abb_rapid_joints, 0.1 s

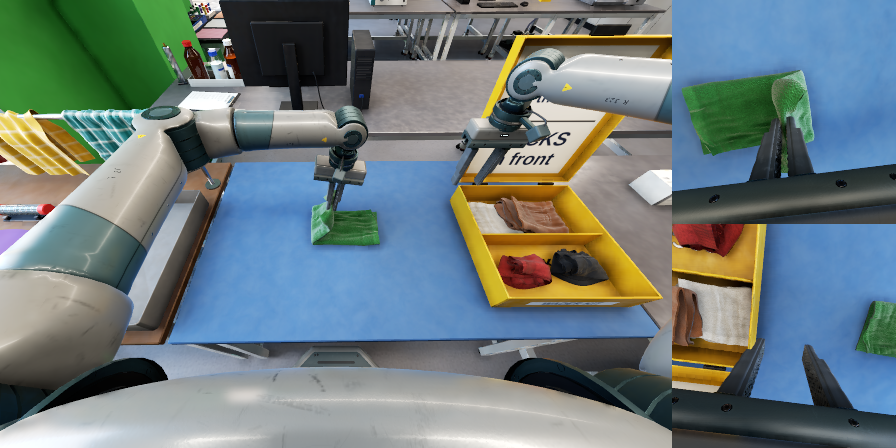R joints 107 56 -111 103 -82 81 -135, 592 -367 217, 0 0 -100, 1 100 0, 54. L joints 84 12 -93 94 -97 96 -98, 574 12 125, -1 17 -99, 0 99 17, 8. Torso joints 739. Base. Head 0 54. Camera 129 -2 654, 58 0 -82, 0 -100 0
T_ROB_R: MoveAbsJ [107.3,56.1,-110.8,103.0,-82.1,81.5,-135.1], vmax, fine, tool0;
T_ROB_R: g_MoveTo 53.6;
T_ROB_L: MoveAbsJ [83.7,12.4,-92.6,94.2,-97.5,96.0,-97.9], vmax, fine, tool0;
T_ROB_L: g_MoveTo 8.0;
Set_torso [739.5];
Set_base [0.0,0.0,0.0];
Set_head [0.0,54.4];

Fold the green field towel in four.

T_ROB_L: MoveAbsJ [83.2,5.9,-94.1,88.4,-98.3,97.0,-96.9], vmax, fine, tool0;
T_ROB_L: g_MoveTo 5.1;
Set_base [0.0,-0.1,0.0];
